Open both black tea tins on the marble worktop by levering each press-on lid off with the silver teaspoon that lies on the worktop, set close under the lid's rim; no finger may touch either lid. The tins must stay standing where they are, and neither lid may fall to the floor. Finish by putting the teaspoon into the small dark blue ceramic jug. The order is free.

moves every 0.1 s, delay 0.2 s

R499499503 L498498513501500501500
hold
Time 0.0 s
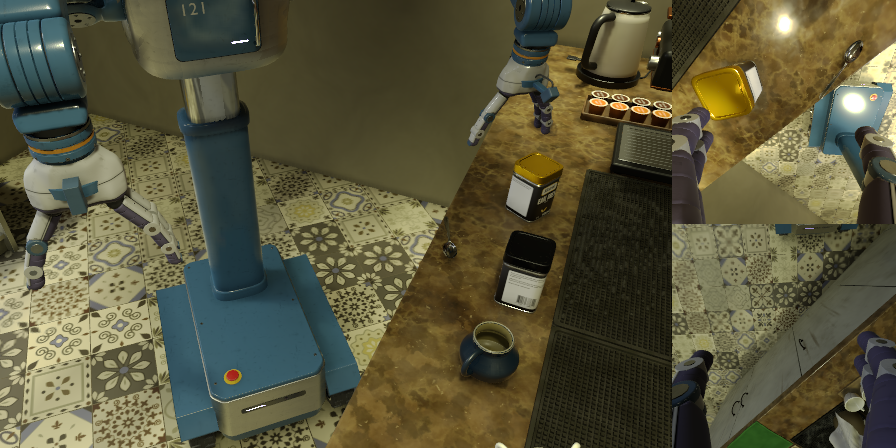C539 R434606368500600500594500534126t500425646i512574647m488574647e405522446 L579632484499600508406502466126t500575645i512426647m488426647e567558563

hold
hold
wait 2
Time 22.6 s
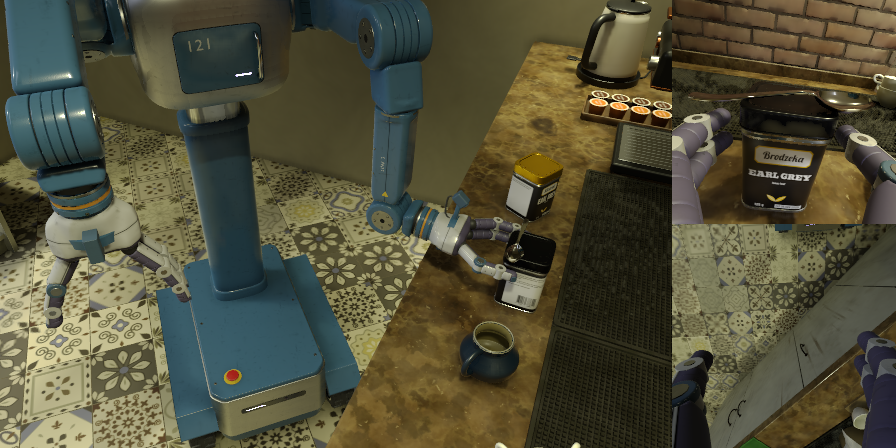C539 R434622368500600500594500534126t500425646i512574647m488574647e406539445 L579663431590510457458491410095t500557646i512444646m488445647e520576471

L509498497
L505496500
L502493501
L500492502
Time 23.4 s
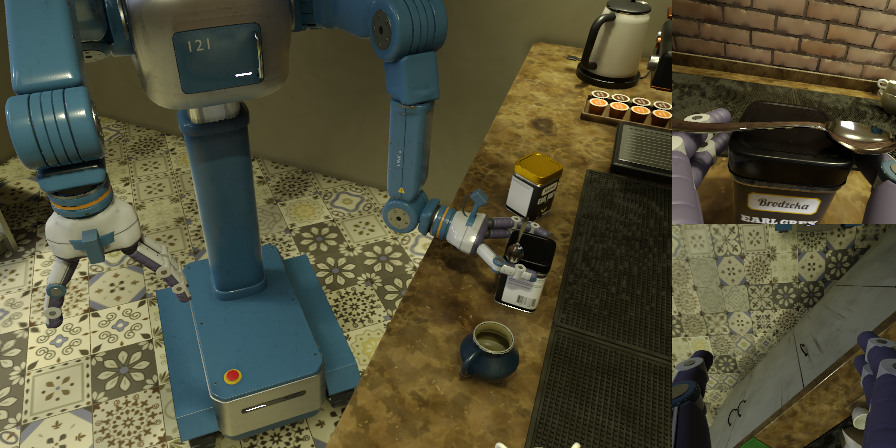C539 R434622368500600500594500534126t500425646i512574647m488574647e406539445 L582659429590510457457491410095t500557646i512444646m488445647e524573473

hold
hold
hold
hold
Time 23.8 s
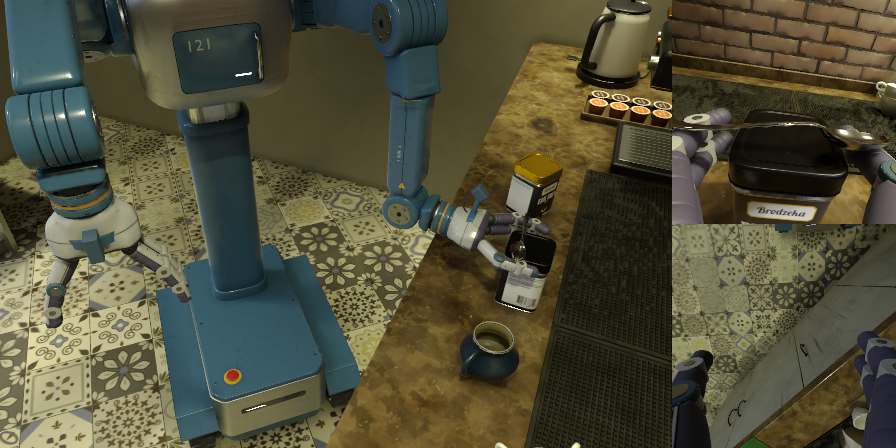C539 R434622368500600500594500534126t500425646i512574647m488574647e406539445 L582658429590510457457491410095t500557646i512444646m488445647e524571473

L497497503
L494494505
L491494506
L488496507
L485498508
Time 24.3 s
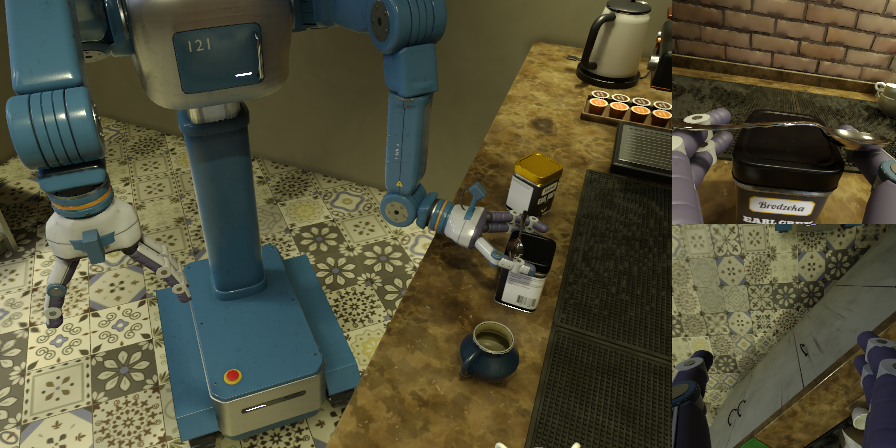C539 R434622368500600500594500534126t500425646i512574647m488574647e406539445 L580656430590510457457491410095t500557646i512444646m488445647e523570473

L483500509
L485503508
L489508506
L494513504
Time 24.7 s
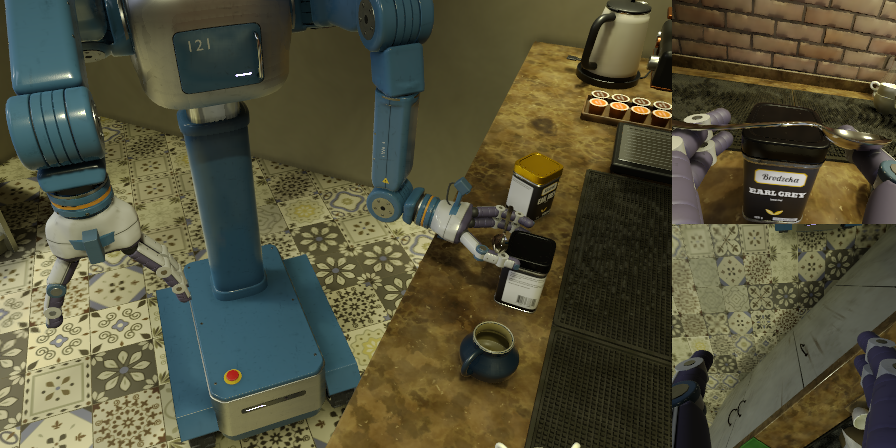C539 R434622368500600500594500534126t500425646i512574647m488574647e406539445 L573657433590510457457491410095t500557646i512444646m488445647e517570471

L498516502
L500518501
L502517500
L504513499
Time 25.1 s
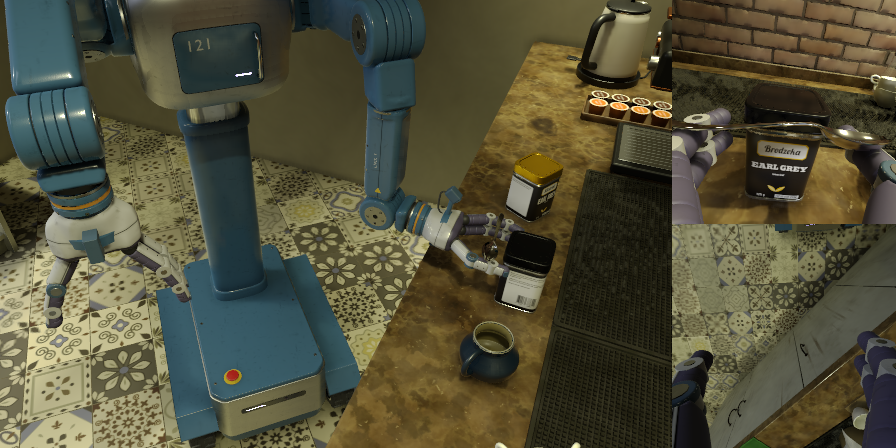C539 R434622368500600500594500534126t500425646i512574647m488574647e406539445 L573664433590510457458491410095t500557646i512444646m488445647e516576469

L508508498
L509504497
L509500497
L507499498
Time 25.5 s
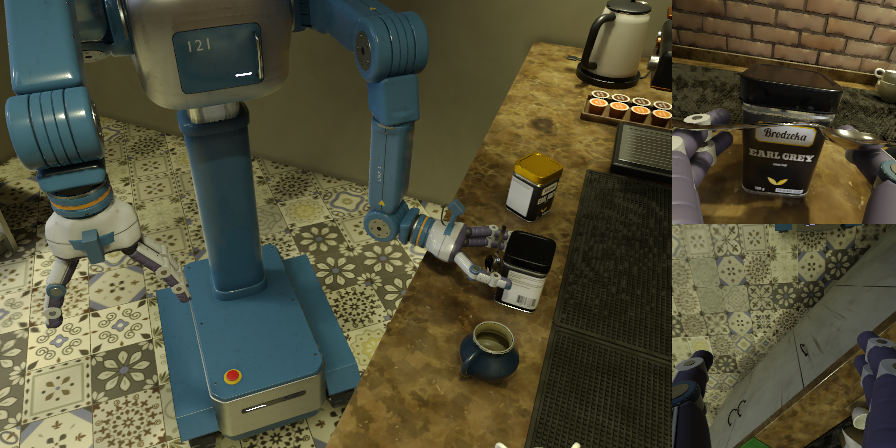C539 R434622368500600500594500534126t500425646i512574647m488574647e406539445 L576668431590510457458491410095t500557646i512444646m488445647e519581469

L505498499
hold
hold
L500499502
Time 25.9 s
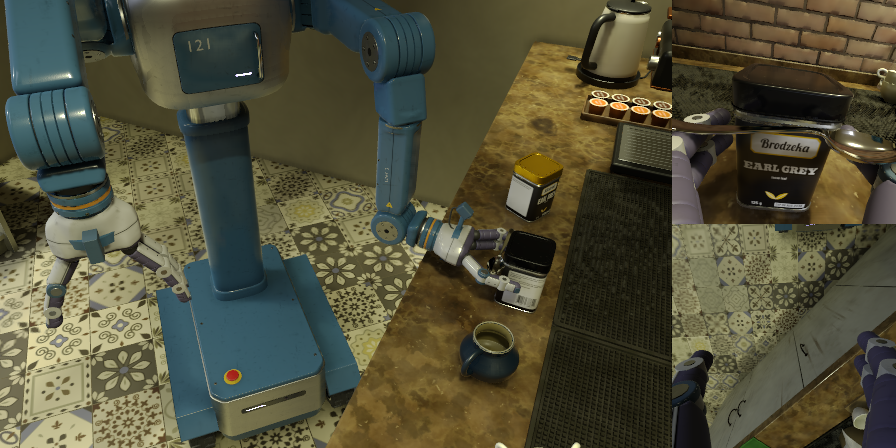C539 R434622368500600500594500534126t500425646i512574647m488574647e406539445 L578668430590510457457491410095t500557646i512444646m488445647e520581470

hold
hold
hold
L500499501t500494500i500506500m500506500
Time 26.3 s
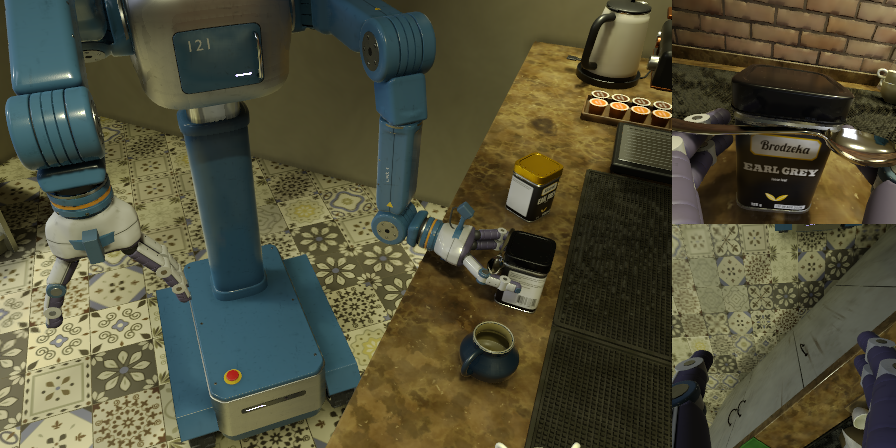C539 R434622368500600500594500534126t500425646i512574647m488574647e406539445 L578668430590510457457491410095t500557646i512444646m488445647e520581470

Lt500488499i500512499m500512499
L500498501i500512498
Lt500492498i500513492m500512492
Lt500495498i500508494m500502500
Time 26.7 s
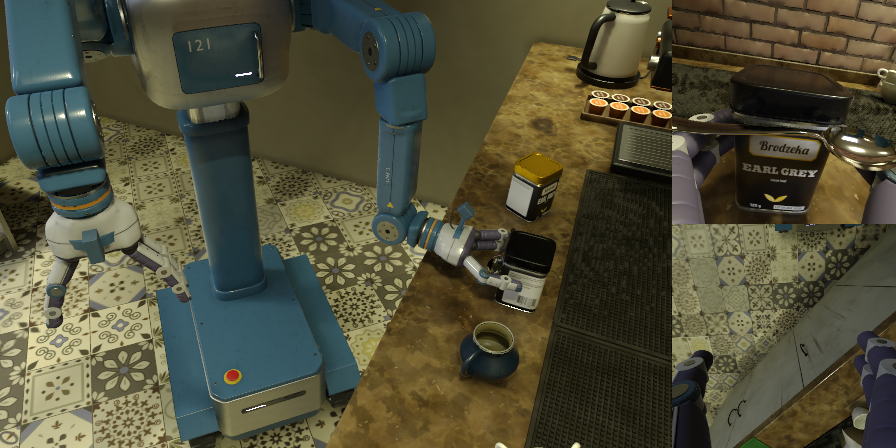C539 R434622368500600500594500534126t500425646i512574647m488574647e406539445 L578668430590510457457491410074t500546645i512455645m488455646e520581470

Lt500501499i500503498m500502500
Lt500491501i500507503m500510502
L499499502t500476499i500519501m500523497
L499501502t500464494i500527497m500530494
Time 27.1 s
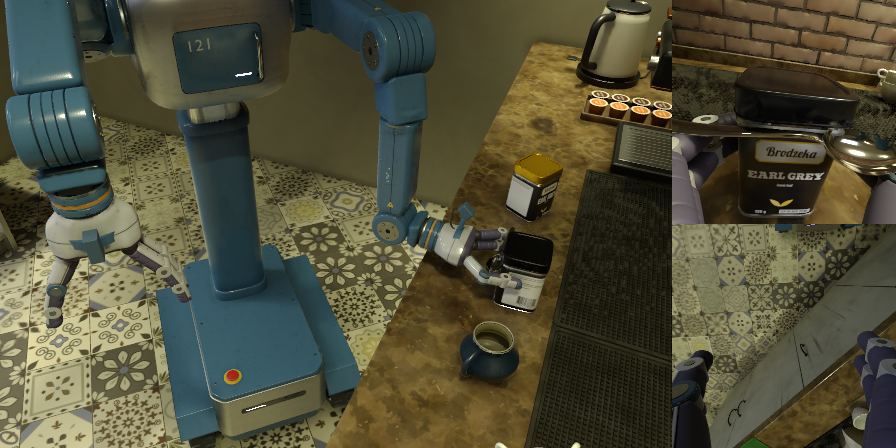C539 R434622368500600500594500534126t500425646i512574647m488574647e406539445 L578668430590510457457491410071t500546644i512459642m488457645e520581470

L500503502m500528494
L500503502501500502500t500461490i500526487m500529486
L500503502502500505500
L500503502503500507500
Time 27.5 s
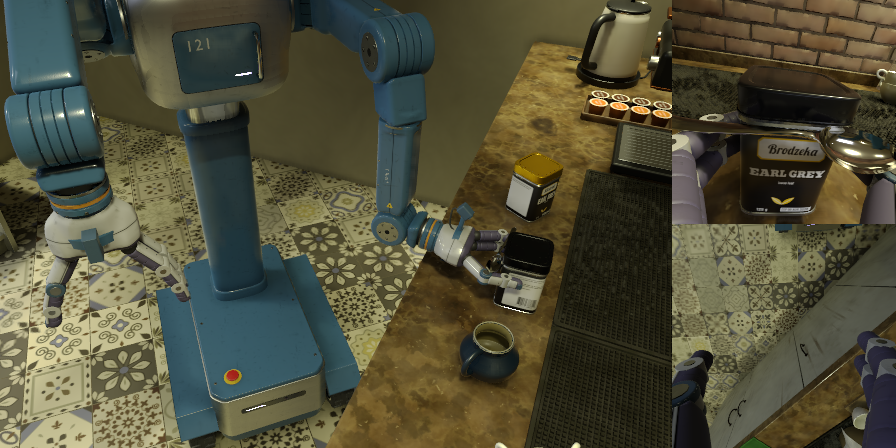C539 R434622368500600500594500534126t500425646i512574647m488574647e406539445 L578668430589511457457491410067t500545645i512462642m488460643e520581470

L499502503503500507500t500462490i500524491m500527489
L499502503503500507500
L500502503504500507500
L499502503504500507500
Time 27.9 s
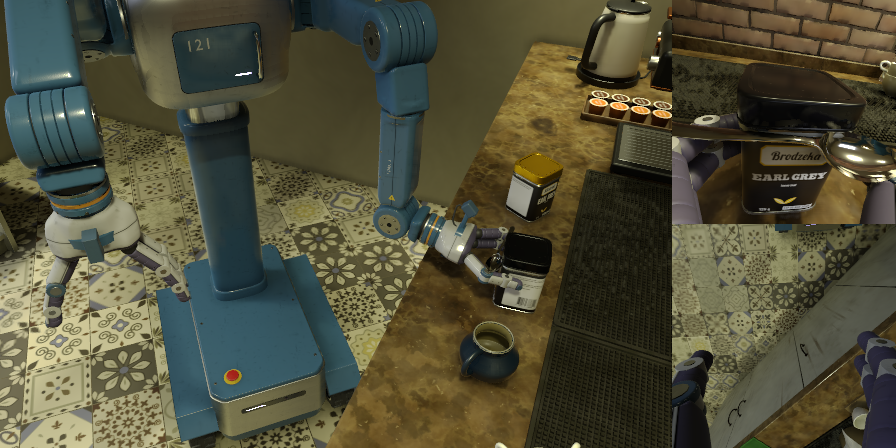C539 R434622368500600500594500534126t500425646i512574647m488574647e406539445 L578668430588520457458491410067t500545645i512462638m488460641e521576471

L499502503504499507500i500524494m500527491
L500501503504499507500
L500501503504500507500
L500501503504500507500
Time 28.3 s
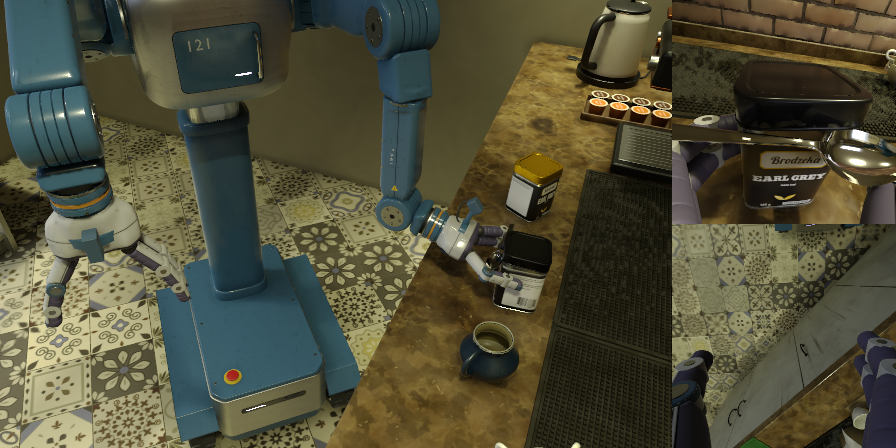C539 R434622368500600500594500534126t500425646i512574647m488574647e406539445 L578668430586529458459491409067t500545645i512462638m488460640e522571472

L499501503504500507500
Li500523495
hold
hold
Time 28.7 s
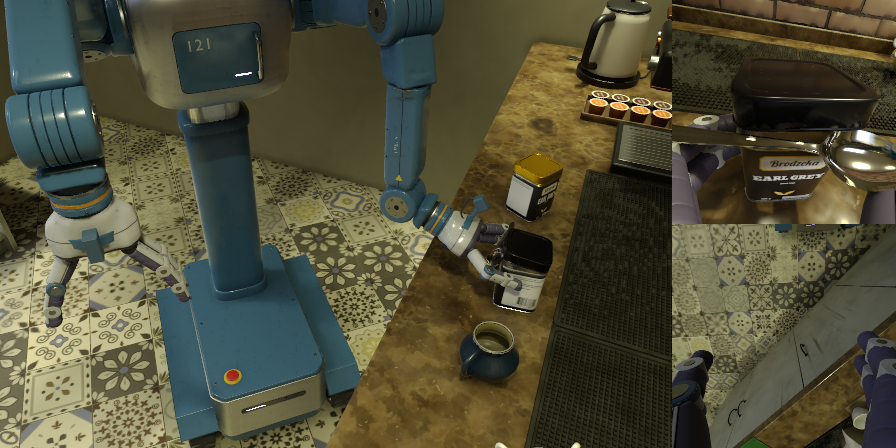C539 R434622368500600500594500534126t500425646i512574647m488574647e406539445 L578668430584536459459491409067t500545645i512462638m488460640e522567474

L500501503499500497500
L500501503497500493500
L500501502495500490500t500461489i500523496m500526492
L500501502495500489500
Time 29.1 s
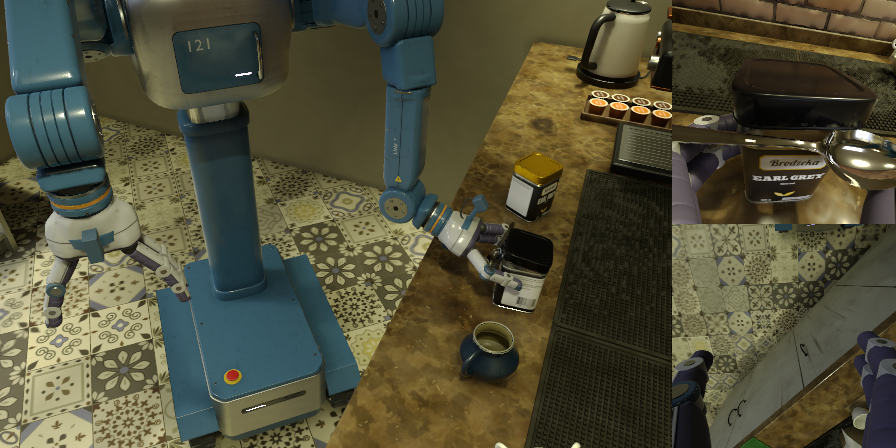C539 R434622368500600500594500534126t500425646i512574647m488574647e406539445 L578668430586530458459491409067t500545645i512462638m488460640e522570473

L500500502495500489500
L500500502494500489500
L500499502496500492500
hold
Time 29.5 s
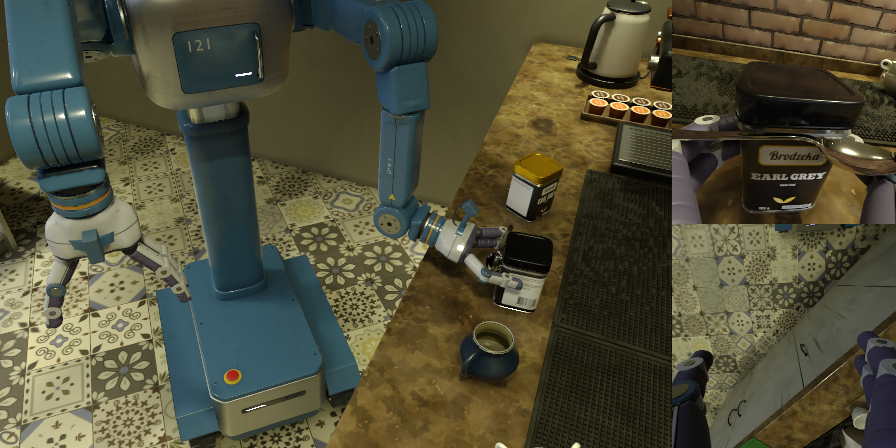C539 R434622368500600500594500534126t500425646i512574647m488574647e406539445 L578668430589513456457491410067t500545645i512461639m488460640e521579470

hold
L500500502
hold
Lt500472494i500517497m500519496
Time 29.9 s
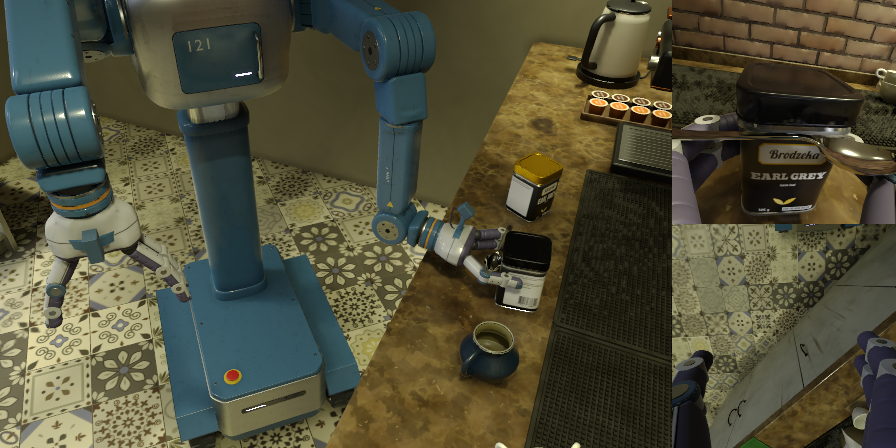C539 R434622368500600500594500534126t500425646i512574647m488574647e406539445 L578668430589510456457491410067t500545645i512461639m488460640e520581470

Lt500492500i500505500m500506500
Lt500501501i500499502m500499502
Lt500503501i500497505m500497505
Lt500505500i500494506m500496506
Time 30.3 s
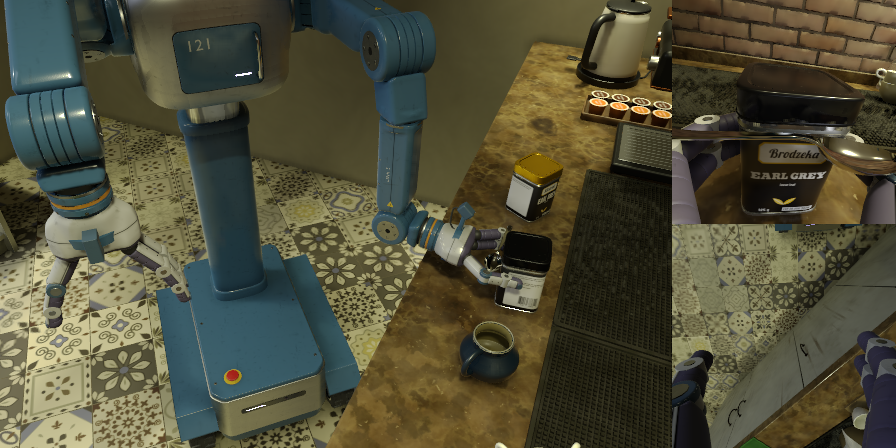C539 R434622368500600500594500534126t500425646i512574647m488574647e406539445 L578668430589510456457492410070t500546645i512460640m488459640e521581470

Lt500509500i500488506m500490506
Li500491503m500492503
Lt500504500i500495501m500495501
hold
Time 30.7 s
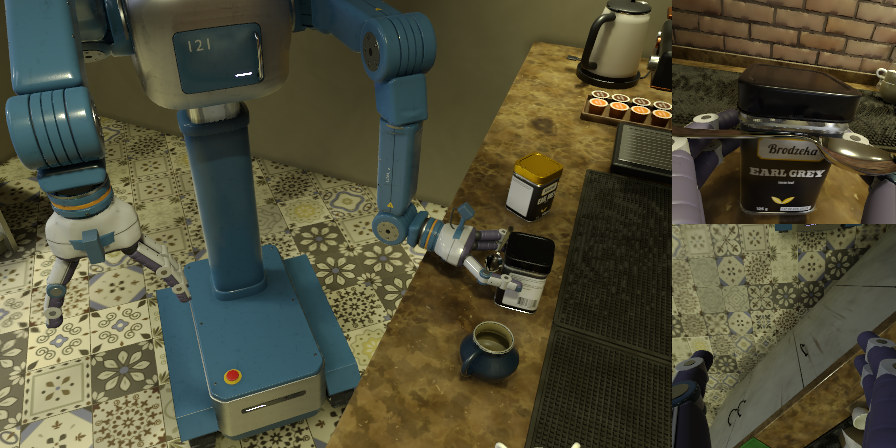C539 R434622368500600500594500534126t500425646i512574647m488574647e406539445 L578668430589510456457491410089t500555646i512449647m488449647e521581470

hold
hold
hold
hold
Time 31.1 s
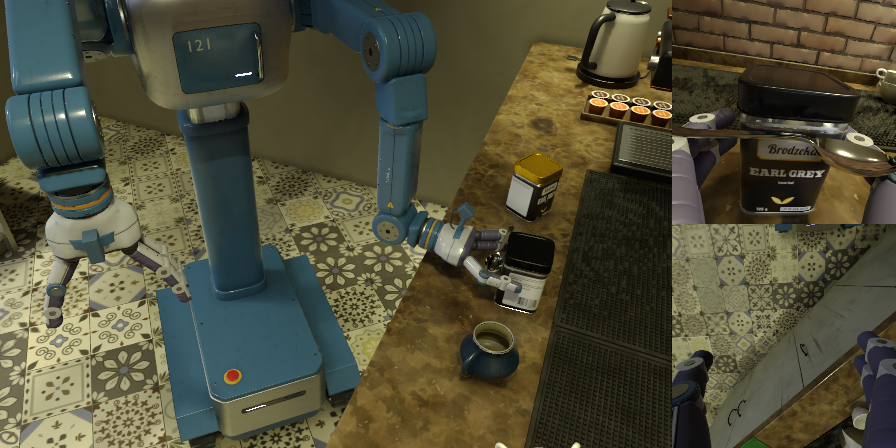C539 R434622368500600500594500534126t500425646i512574647m488574647e406539445 L578668430589510456457491410089t500555646i512449647m488449647e521581470

L493498505
L487498507
L481498509
L477499510
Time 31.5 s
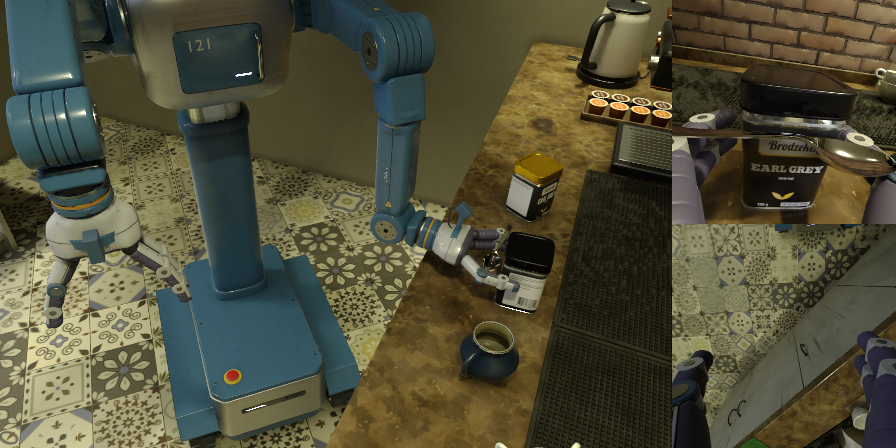C539 R434622368500600500594500534126t500425646i512574647m488574647e406539445 L576668431589510456457491410089t500555646i512449647m488449647e519580469

L477499513500498500500
L479499516500496500500
L484499518499492500500
L490499520499488500500
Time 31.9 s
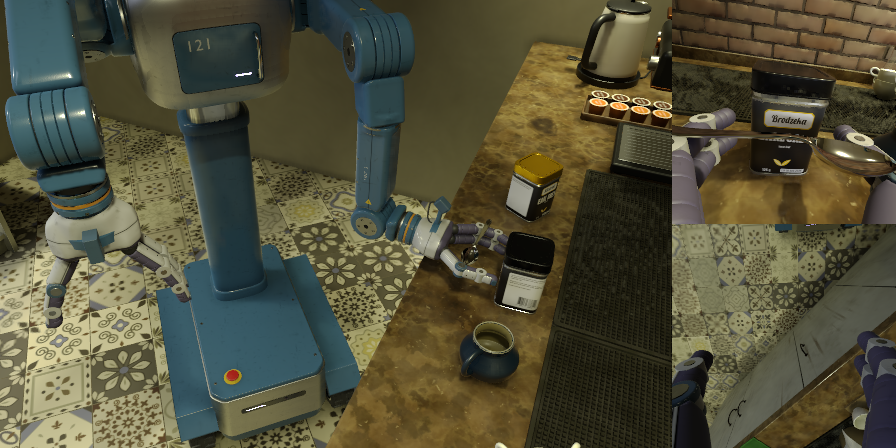C539 R434622368500600500594500534126t500425646i512574647m488574647e406539445 L566667436590510458459492409089t500555646i512449647m488449647e510580467

L497499522500485500500
L501499523500483500500
L502500524500482500500
L502500524500482501500
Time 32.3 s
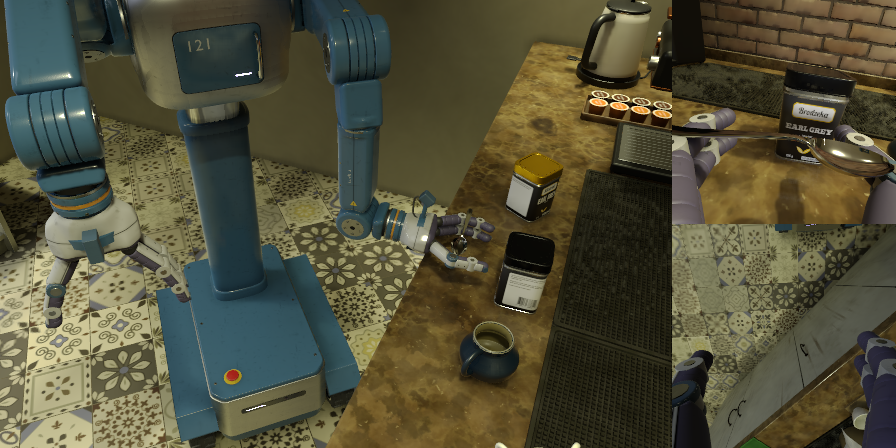C539 R434622368500600500594500534126t500425646i512574647m488574647e406539445 L565667444597509477478491403089t500555646i512449647m488449647e503580465

L503499524500483500500t500498500
L505499523500483500500
L508500524500483500500t500498500
L512500524500483500500
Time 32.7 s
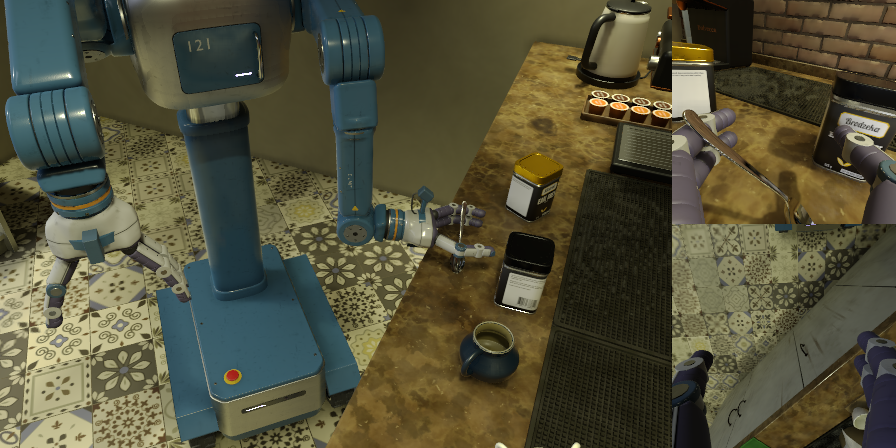C539 R434622368500600500594500534126t500425646i512574647m488574647e406539445 L567667456599510505506491401088t500553646i512449647m488449647e503580465

L516500525500483500500
L519499525500483500500
L520499525499483500500
L520499525500483500500
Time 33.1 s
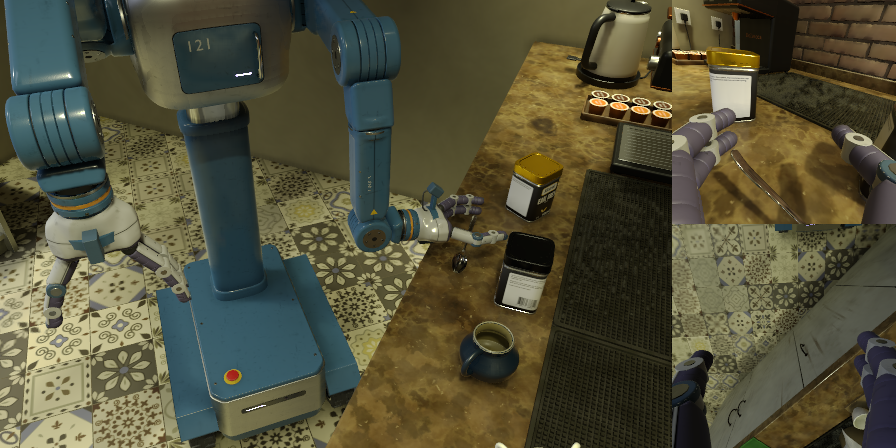C539 R434622368500600500594500534126t500425646i512574647m488574647e406539445 L574668466595510530530491405087t500553646i512449647m488449647e510581467

L519499524500484500500
L517499523500485500500
L514499519500488500500
L511499515500491500500
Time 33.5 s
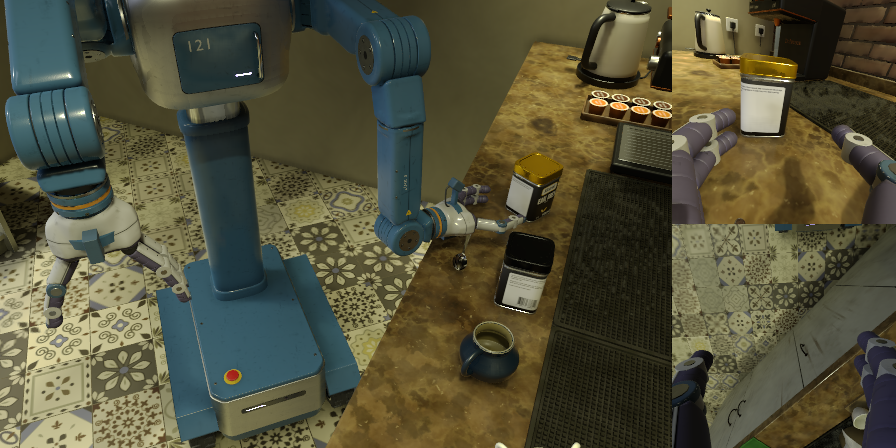C539 R434622368500600500594500534126t500425646i512574647m488574647e405539445 L581668475587510548549491413087t500553646i512449647m488449647e521582470

L506498509500495500500
hold
hold
hold
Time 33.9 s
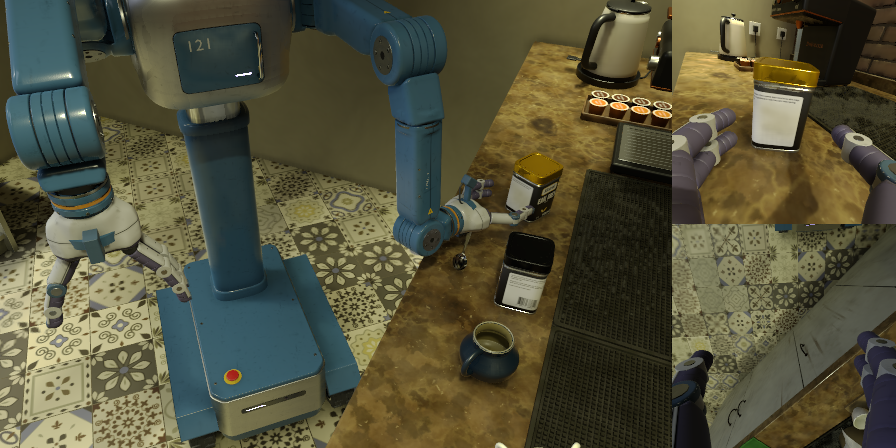C539 R434622368500600500594500534126t500425646i512574647m488574647e406539445 L584668479582510556557491418087t500553646i512449647m488449647e525583472

hold
L492492497499500500500t500494500i500505500m500505500
L484485492498500501500t500488494i500511495m500511494
L481483489495498504500i500511494m500511493
L482485488491496508500t500492493i500512487m500513487
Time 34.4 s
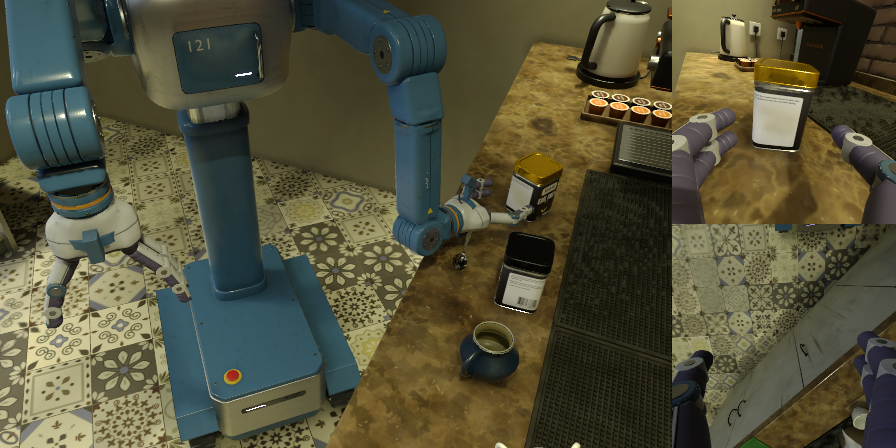C539 R434622368500600500594500534126t500425646i512574647m488574647e406539445 L581665477582511556557490418077t500548645i512453646m488453646e522580471

L485489489485494513500t500493493i500512487m500512488
L488494491480493517500t500488489i500511490m500512491
L490497493477492520500t500490491i500511495m500511495
L491498493476491522500i500510498m500509498
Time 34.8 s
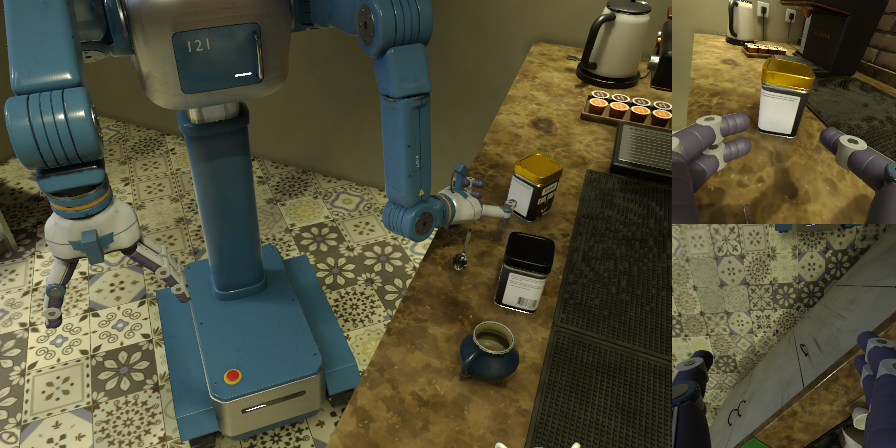C539 R434622368500600500594500534126t500425646i512574647m488574647e406539445 L574661472574536557565485425049t500535635i512469632m488470632e518564473

L492499494476490522500t500497498i500506499m500505499
L492499495476490521500t500497500i500504500m500504500
L493499495475491521500t500495500i500502500
L493499496476491521500t500494500m500501500
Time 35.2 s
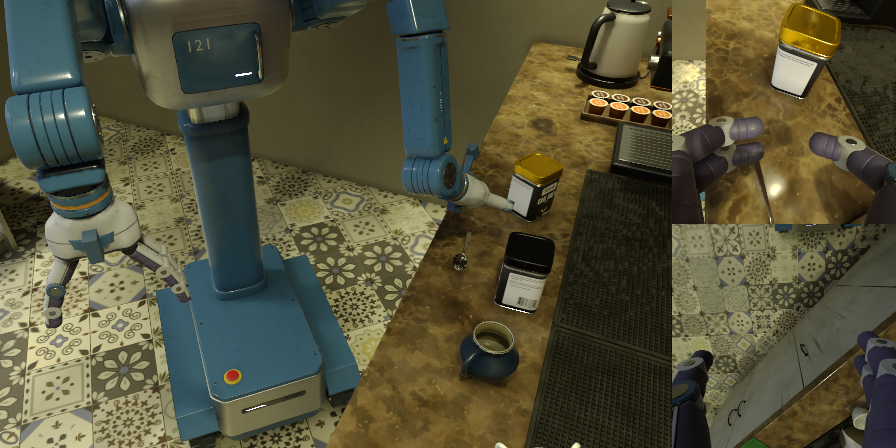C539 R434622368500600500594500534126t500425646i512574647m488574647e406539445 L570662468552571548577484439034t500529629i512477630m488477630e527547485

L493500498476491521500t500489496i500506497m500506497
L493501499477491521500t500498499i500502499m500502499
L494504501479491519500t500493497i500508497m500508497
L495508501483492515500t500503503i500497502m500497502
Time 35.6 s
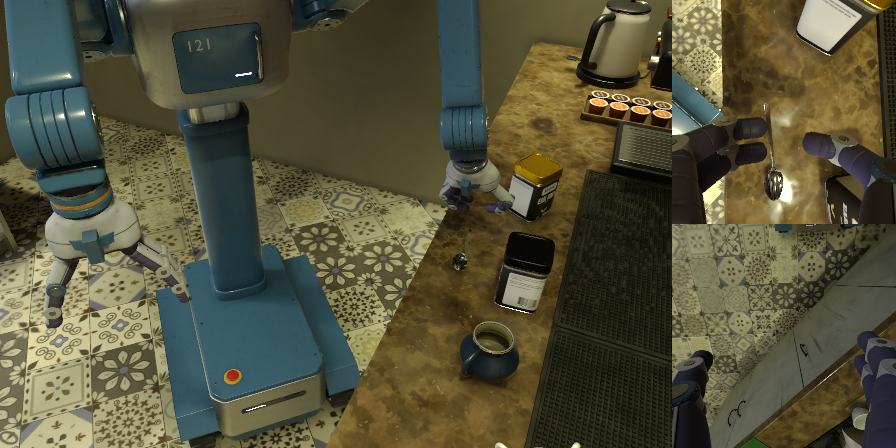C539 R434622368500600500594500534126t500425646i512574647m488574647e406539445 L565663464517597518590492456021t500519627i512482629m488482629e543541506

L497514503489495510500t500502502i500497502m500497502
L498516505495498505500
L499511505498499502500
L499503505
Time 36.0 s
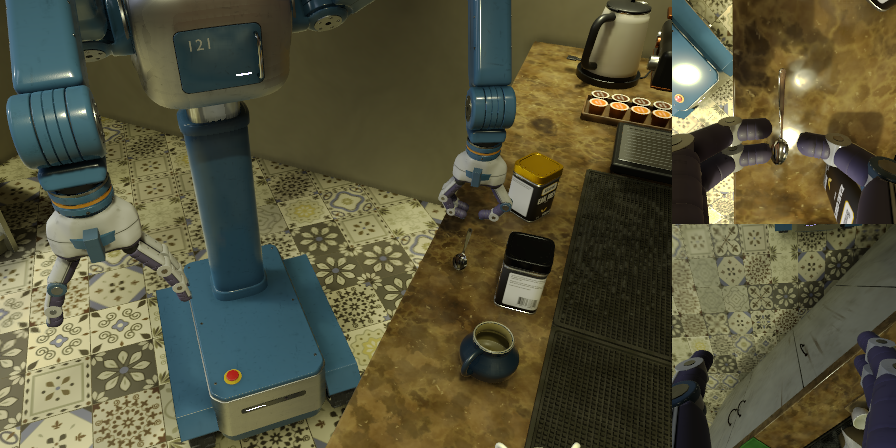C539 R434622368500600500594500534126t500425646i512574647m488574647e406539445 L564668463501600501593499464023t500521629i512480630m488480630e553546517

hold
hold
L498503505499500503500
L497509503498500506500
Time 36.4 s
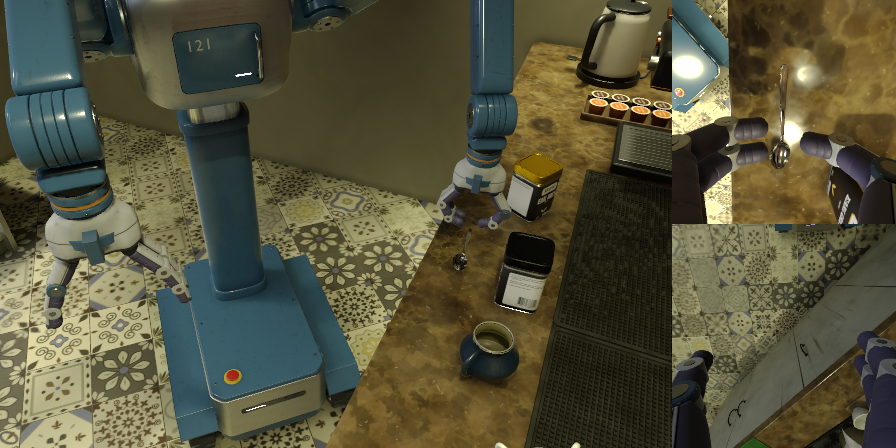C539 R434622368500600500594500534126t500425646i512574647m488574647e406539445 L563670462500600500593500464025t500522629i512479631m488479630e554547517

L497514501497501508500
L497517499496501509500
L497517499496501508500
L498516501497501507500
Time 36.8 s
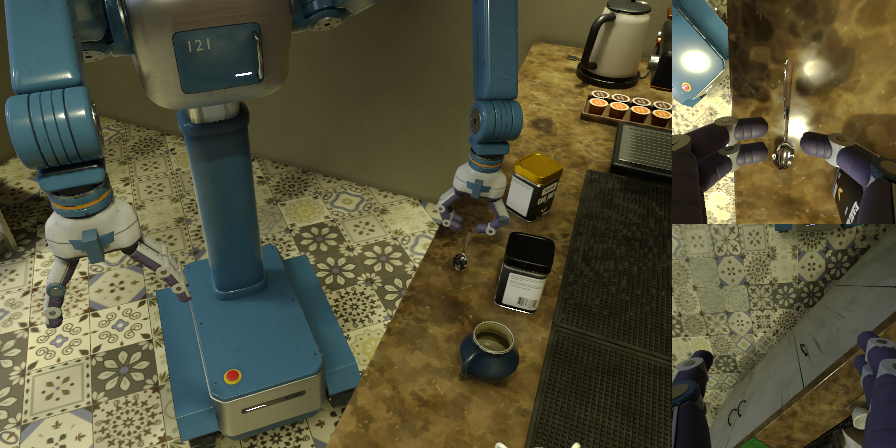C539 R434622368500600500594500534126t500425646i512574647m488574647e406539445 L562675461491599496593507463025t500522629i512479631m488479630e556552515

L499514503498500504500
L499511504
L499507505500500500500
L500505505
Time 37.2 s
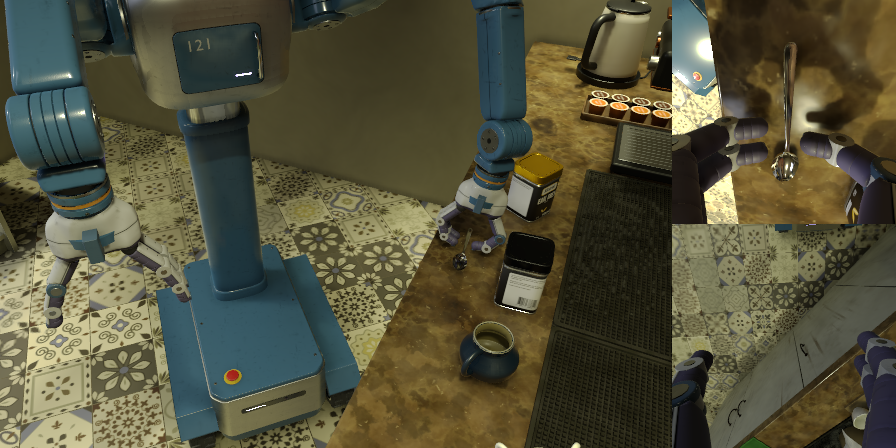C539 R434622368500600500594500534126t500425646i512574647m488574647e406539445 L561682459482598492591514462025t500522629i512479631m488479630e556557511

L500502505
hold
Lt500502502
Lt500502503
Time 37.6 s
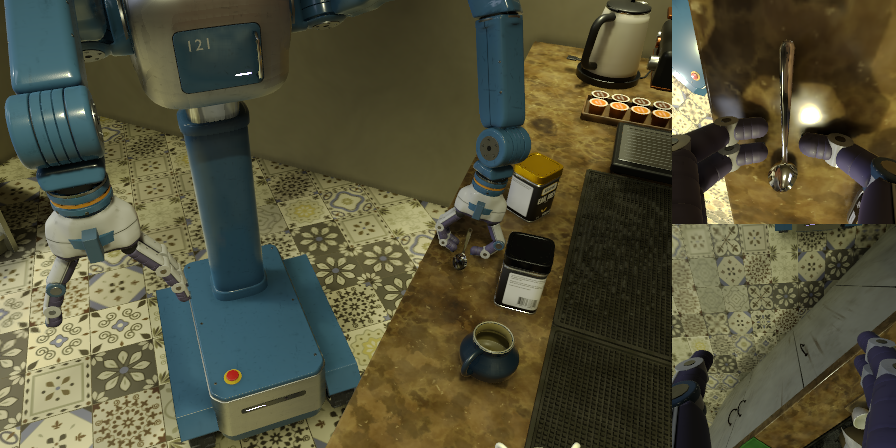C539 R434622368500600500594500534126t500425646i512574647m488574647e406539445 L561684459482598492591513461024t500521628i512479631m488479630e556558510

Lt500496503i500505500m500505500
Lt500497502
Lt500497502i500505500m500505500
L499500507t500498501i500505500m500505500
Li500505500m500505500
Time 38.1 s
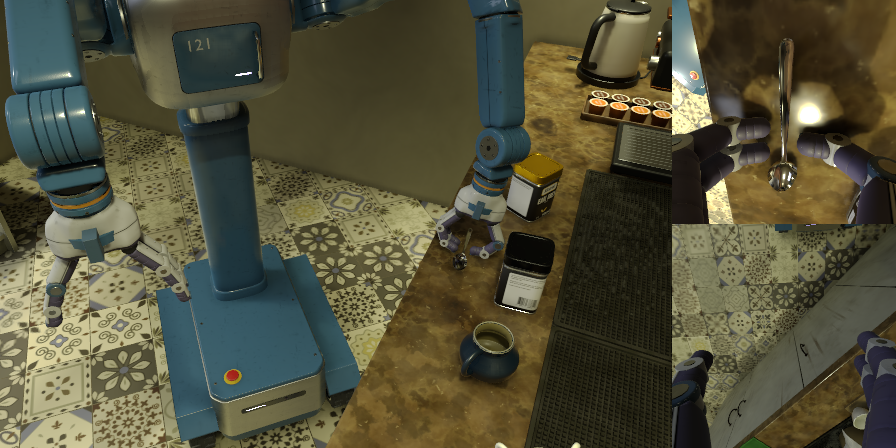C539 R434622368500600500594500534126t500425646i512574647m488574647e406539445 L561684458483598492591513461018t500518628i512483631m488483631e556558510

Lt500498501i500505500m500505500
Lt500498501i500505500m500505500
Lt500497501i500505500m500505500
Lt500497501i500505500m500505500
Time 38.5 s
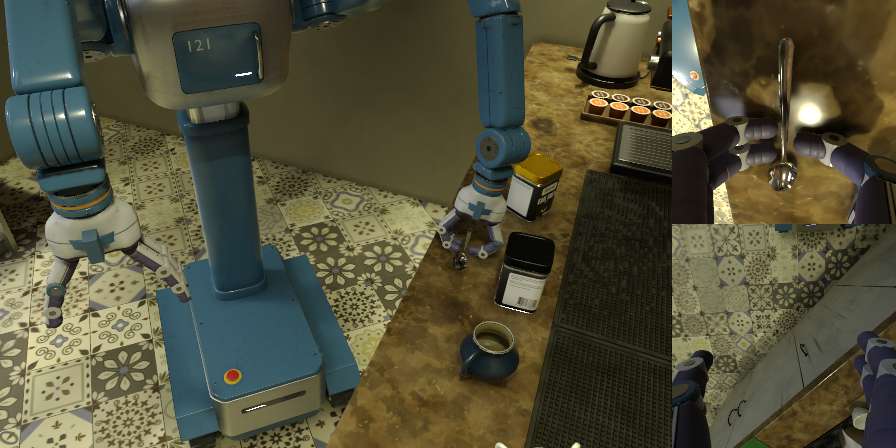C539 R434622368500600500594500534126t500425646i512574647m488574647e406539445 L561684458482598492591513461009t500515628i512489631m488489631e556558510

Lt500497501i500505500m500505500
Lt500496501i500505500m500504500
Lt500499500i500501500m500501499
Li500500499
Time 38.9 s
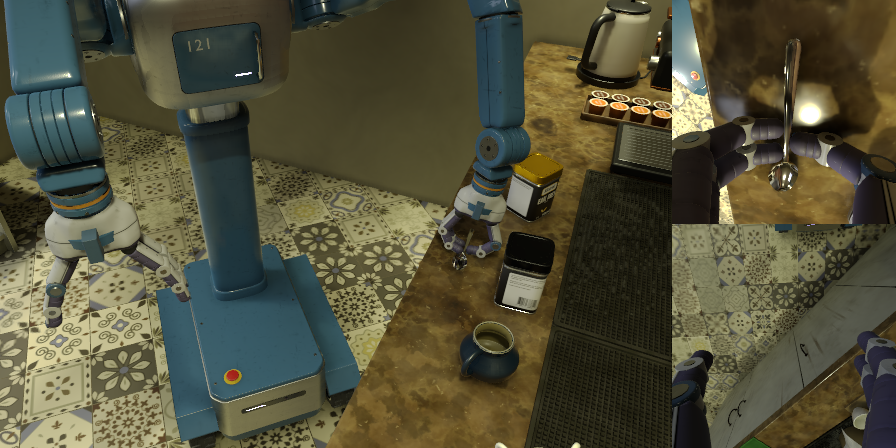C539 R434622368500600500594500534126t500425646i512574647m488574647e406539445 L561684459482598492591513461003t500513629i512492631m488493631e556558510

Lt500500499
hold
hold
hold
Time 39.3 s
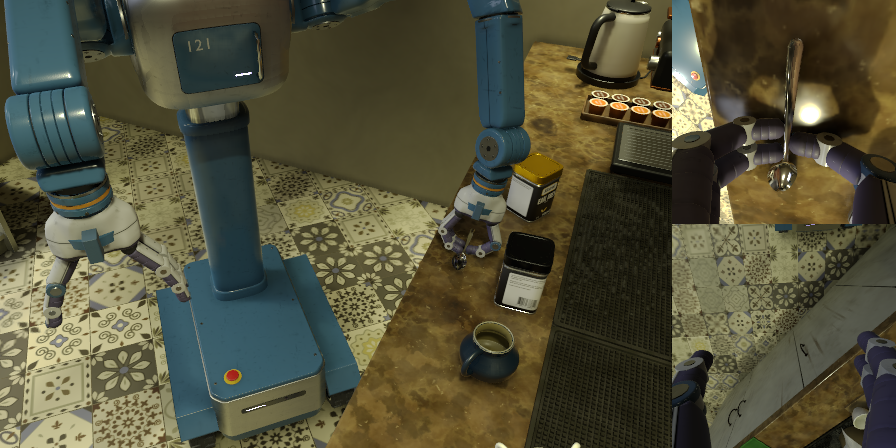C539 R434622368500600500594500534126t500425646i512574647m488574647e406539445 L561684459482598492591513461003t500513628i512492630m488493631e556558510

L500495507
L500492507
L501489506t500499500i500502500m500502499
L500487506
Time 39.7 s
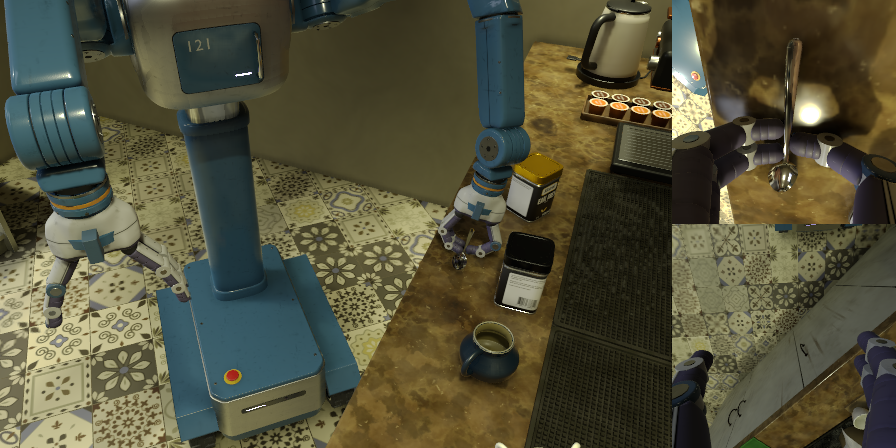C539 R434622368500600500594500534126t500425646i512574647m488574647e406539445 L561684459482598492591514461004t500513628i512492630m488493630e556558511

L500486506
L500486506t500498500
L500490506
hold
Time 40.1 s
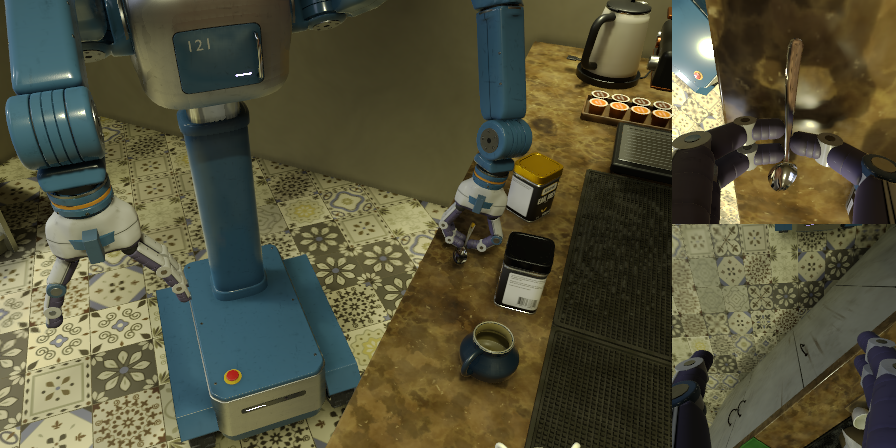C539 R434622368500600500594500534126t500425646i512574647m488574647e406539445 L561680459482598492591514461003t500513629i512493630m488493630e557555514

hold
hold
R499497503 L500496505
R499492503e506518484 L500491505e493499480
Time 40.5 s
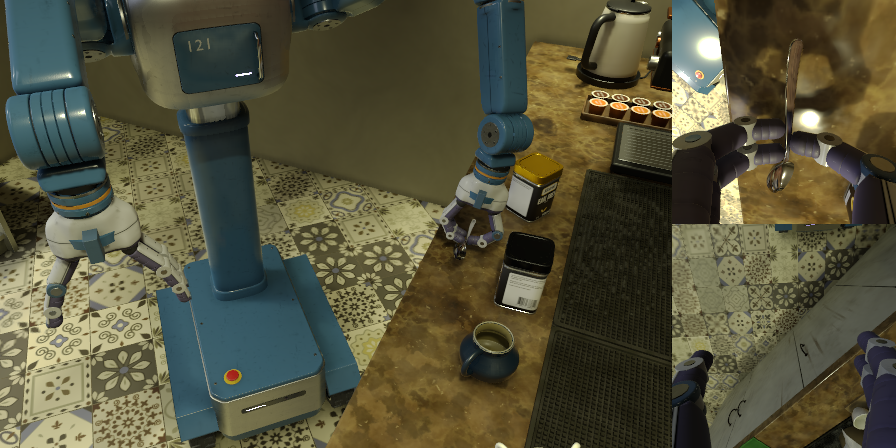C539 R434622368500600500594500534126t500425646i512574647m488574647e406539445 L561678459482598492591514461003t500513629i512493630m488493630e557555514

R499484503e506510484 L500483506e493491480
R499478503e506504484 L500476507e493484481
R499473504e506502484 L500471507e493481483
R499472504e506502484 L500470506t500497498m500502500e493481483
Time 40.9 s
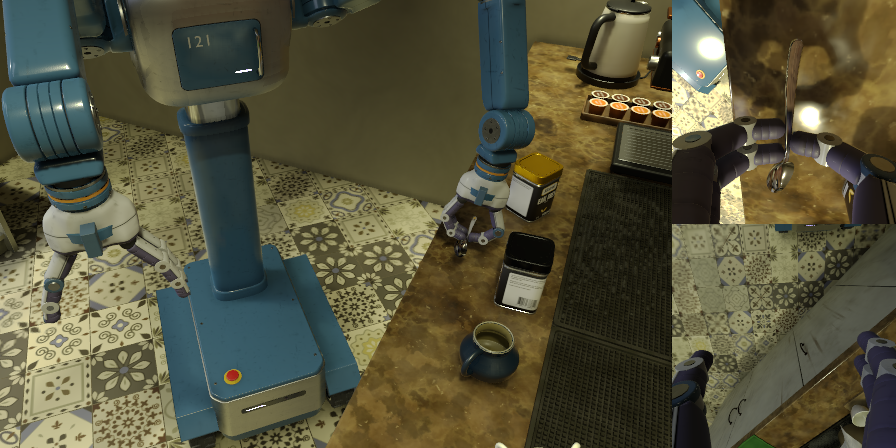C539 R434617368500600500594500534126t500425646i512574647m488574647e405533446 L561674459482598492591514461003t500513629i512493630m488493630e557549515

R499475503e506504484 L501474506e493483481
R499479502e506506482 L501477506e493485479
R499480502e506506482 L500478506e492485478
R498480503e506505482 L500478506e492485478
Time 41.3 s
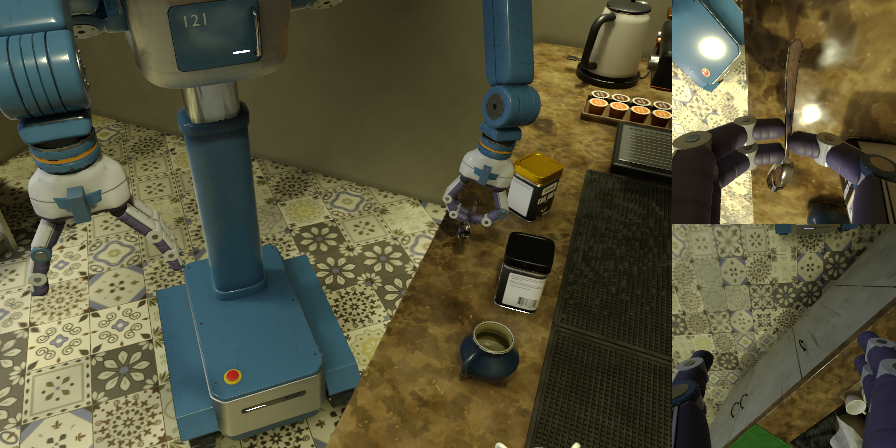C539 R434605368500600500594500534126t500425646i512574647m488574647e405523446 L561662459482598492591514461001t500512628i512493630m488494631e557539516

R498479504e506505483 L500477507t500500501i500502500m500502499e492484478
R498479504e506505482 L500476507e492484478
R499481504e507506482 L500479507t500499500e492485476
R499487504e507510481 L501485506e492490474
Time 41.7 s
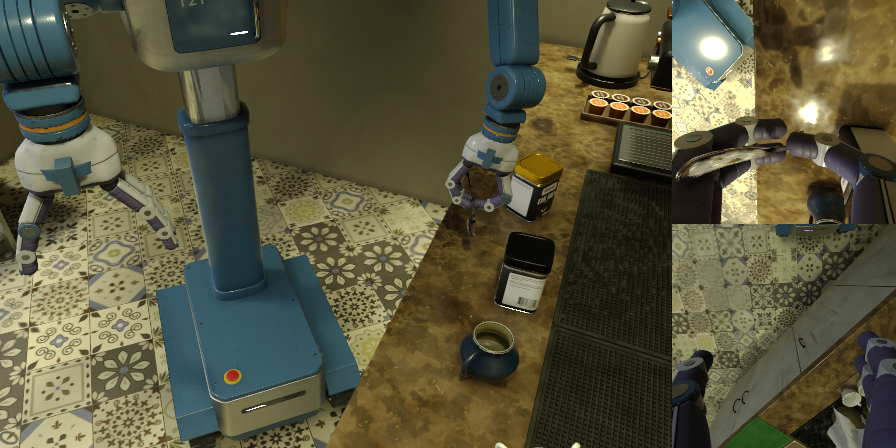C539 R434598368500600500594500534126t500425646i512574647m488574647e405514446 L561654459482598492591514461000t500511628i512494630m488495631e557530516

L501492506i500501500
Lt500498500
hold
hold
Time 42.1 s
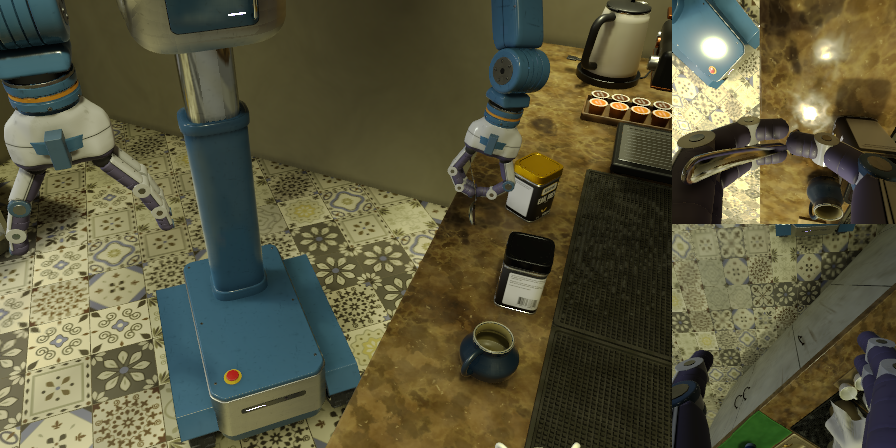C539 R434594368500600500594500534126t500425646i512574647m488574647e405510446 L561650459482598492591514461000t500511629i512496630m488495630e557526515

R498499505 Li500501500m500502500
Lt500499499
R498504504e506531482 L500501506e492509478
R499511504e506538482 L500509506t500498499e492517478
